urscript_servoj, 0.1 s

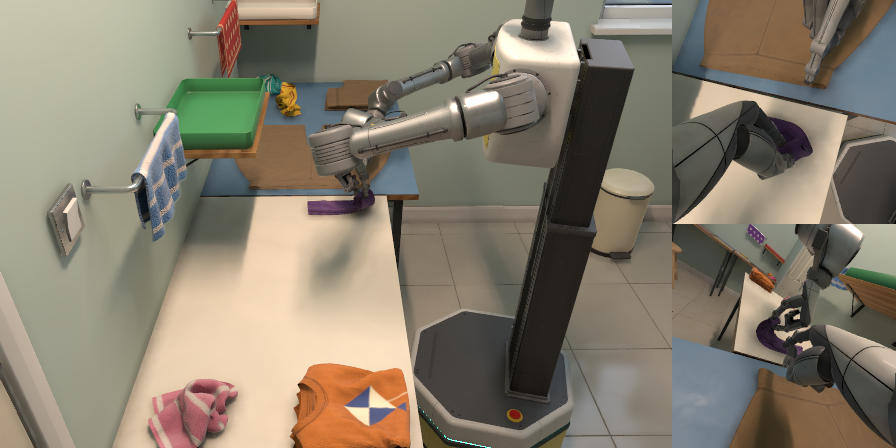R joints 19 64 -41 117 99 -42 -52, 482 -214 59, 5 30 -95, 17 94 30, 0, tips 27 85 102, 31 119 131, 5 43 70, -11 41 63. L joints 71 28 -92 113 61 -74 80, 455 -30 61, -48 22 -85, -77 35 52, 0, tips 17 -42 133, 17 -62 134, 7 -48 68, -11 -47 60. Torso joints 771. Base. Camera 166 1436 984, 20 -80 -57, -97 -24 -1
servoj([0.3320, 1.1092, -0.7105, 2.0483, 1.7342, -0.7268, -0.9120]) # right
rq_move(255) # right
set_thumb([0.027, 0.085, 0.102]) # right
set_index([0.031, 0.119, 0.131]) # right
set_middle([0.005, 0.043, 0.070]) # right
set_ring([-0.011, 0.041, 0.063]) # right
servoj([1.2314, 0.4877, -1.6063, 1.9752, 1.0611, -1.2985, 1.3909]) # left
rq_move(255) # left
set_thumb([0.017, -0.042, 0.133]) # left
set_index([0.017, -0.062, 0.134]) # left
set_middle([0.007, -0.048, 0.068]) # left
set_ring([-0.011, -0.047, 0.060]) # left
set_torso([0.771])
set_base([0.000, 0.000, 0.0000])

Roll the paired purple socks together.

set_thumb([0.028, 0.086, 0.102]) # right
set_index([0.031, 0.118, 0.131]) # right
set_middle([0.006, 0.043, 0.069]) # right
set_ring([-0.011, 0.041, 0.064]) # right
servoj([1.2605, 0.4523, -1.5874, 1.8743, 1.2283, -1.3095, 1.3281]) # left
set_thumb([0.017, -0.051, 0.130]) # left
set_index([0.018, -0.054, 0.131]) # left
set_base([0.000, 0.000, -0.0002])
